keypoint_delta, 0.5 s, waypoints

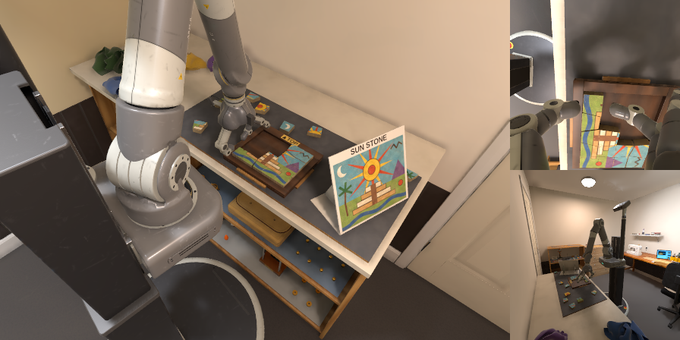R -37 703 746, 3 100 4, 61 -5 79, 43, tips 0 -34 158, 30 122 160, 0 33 160, -30 124 157. Base. Camera 1570, 2 74 67, 100 -3 0

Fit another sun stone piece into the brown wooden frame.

R380481609513501486484500514t500497501i500502498m500503500r500500500 B500500500
